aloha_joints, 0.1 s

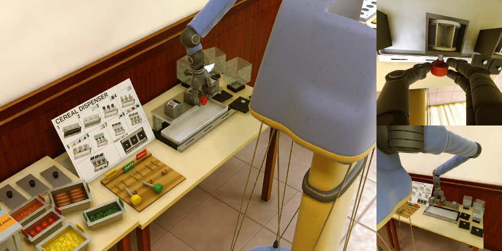R joints 86 28 -124 105 -67 -15 -104, 634 -202 177, -2 -20 -98, 1 -98 20, 33, tips 0 -28 176, 15 26 178, -15 28 178. Torso joints 947. Base. Camera -559 1402 1522, 50 -62 -60, -78 -63 1
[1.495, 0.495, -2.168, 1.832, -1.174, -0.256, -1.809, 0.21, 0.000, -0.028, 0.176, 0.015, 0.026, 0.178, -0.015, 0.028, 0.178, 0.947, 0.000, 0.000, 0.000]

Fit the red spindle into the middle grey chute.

[1.496, 0.493, -2.166, 1.822, -1.174, -0.250, -1.817, 0.12, 0.000, -0.010, 0.170, 0.015, 0.011, 0.173, -0.015, 0.013, 0.173, 0.947, 0.000, 0.000, 0.000]
